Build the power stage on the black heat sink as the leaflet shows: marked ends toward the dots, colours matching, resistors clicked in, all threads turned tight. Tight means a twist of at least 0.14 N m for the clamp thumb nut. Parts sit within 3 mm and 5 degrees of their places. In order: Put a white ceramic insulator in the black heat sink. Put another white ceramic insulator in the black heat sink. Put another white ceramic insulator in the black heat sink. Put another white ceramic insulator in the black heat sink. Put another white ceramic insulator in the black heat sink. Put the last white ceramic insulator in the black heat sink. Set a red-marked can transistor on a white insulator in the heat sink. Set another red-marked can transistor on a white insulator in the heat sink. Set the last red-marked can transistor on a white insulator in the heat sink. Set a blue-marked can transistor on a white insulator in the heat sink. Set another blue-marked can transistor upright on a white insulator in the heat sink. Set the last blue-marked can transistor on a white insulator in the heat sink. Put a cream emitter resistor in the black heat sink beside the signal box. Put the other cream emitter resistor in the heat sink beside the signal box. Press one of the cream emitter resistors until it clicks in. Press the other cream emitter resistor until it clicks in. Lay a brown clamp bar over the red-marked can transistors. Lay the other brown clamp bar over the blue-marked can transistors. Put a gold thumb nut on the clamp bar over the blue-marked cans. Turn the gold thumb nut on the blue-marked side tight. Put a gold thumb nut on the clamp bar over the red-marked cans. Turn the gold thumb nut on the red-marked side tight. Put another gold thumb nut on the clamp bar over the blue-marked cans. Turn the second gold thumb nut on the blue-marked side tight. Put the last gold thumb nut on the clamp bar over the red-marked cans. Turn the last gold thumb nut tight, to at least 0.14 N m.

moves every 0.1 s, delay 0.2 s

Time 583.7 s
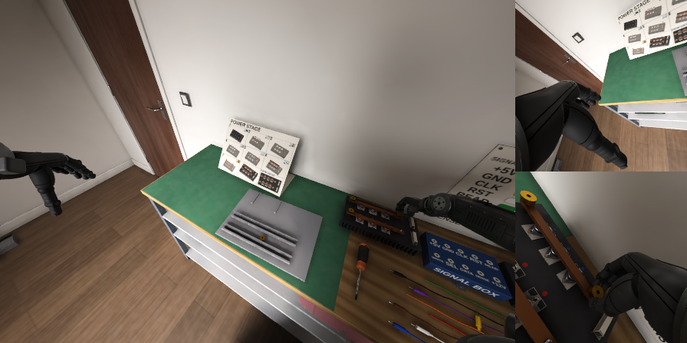C541 R645644353500600499532501595013t511527604i520552605m505551605r492534550l482534545e622565267 L406563311500600500513499401081t513510603i518411604m503410605r489410602l476412586e370543227

R499498501501556499500t504512496m500492497r500501498l500501498
R499498501501562498500
R499498501500566498500
R499498501500567499500t505514496
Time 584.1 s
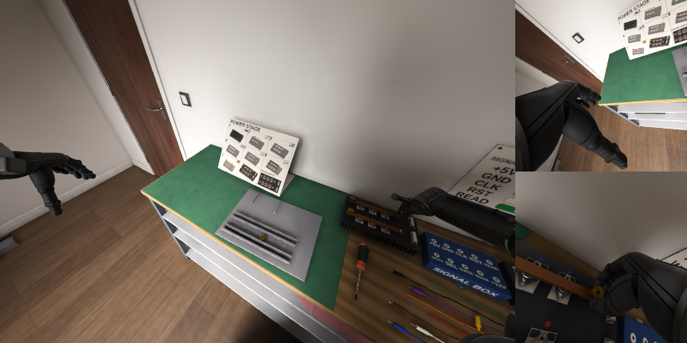C540 R645644354499600500581501559013t511526604i520552605m505551605r492536548l482535543e620567271 L406563311500600500513500401081t513510603i518411604m503410605r489410602l476412586e370543227

R499498500500565499500e465518549
R498499500499563500500t506515496i499495498m499494498
R498498500499549500500e458508547
R497498500499530500500
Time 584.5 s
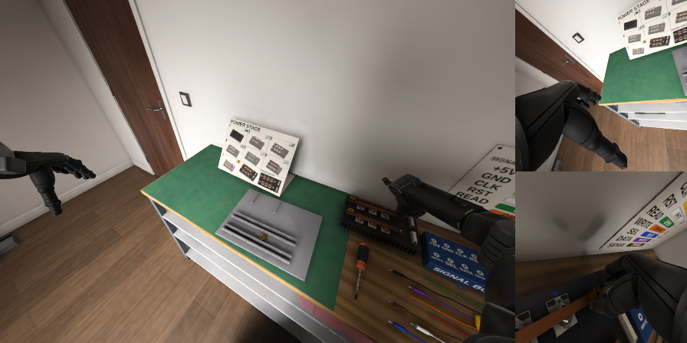C540 R645644354500600501599500489013t510524604i519550605m505550605r492536547l482535543e610573286 L406563311500600500513500401081t513510603i518411604m503410605r489410602l476412586e370543227

hold
hold
hold
Rt507514496i499493498m500492496
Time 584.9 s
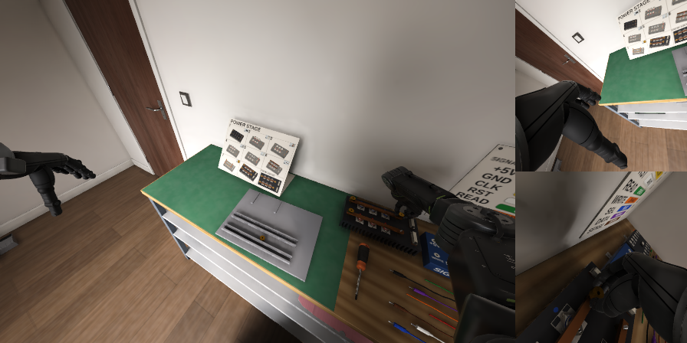C540 R645644354501600500593500464013t510526604i519552605m504551606r492536547l482535543e603574293 L406563311500600500513500401081t513510603i518411604m503410605r489410602l476412586e370543227

Rt505510497i500495498m500495497
R499499500500499500500t501503499i500498499m500498499
R499499500500495500500t500499500i500501500m500501500
R499499500500485501500t500498500i499501500m500501500
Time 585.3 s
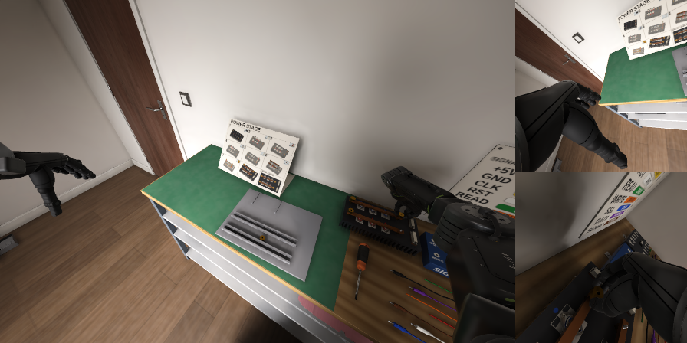C540 R645644354501600500593499464014t510526604i520552605m504552606r492536547l482535543e603574293 L406563311500600500513500401081t513510603i518411604m503410605r489410602l476412586e370543227

R499499499500471501500t500498500i499502500m500501500
R500499498500454501500t500498500i500503500m500501500
R500499497500441501500t501496500i500505500m500505499r500500501l500500501
R499499497500433501500i501503500m501505499l500499503
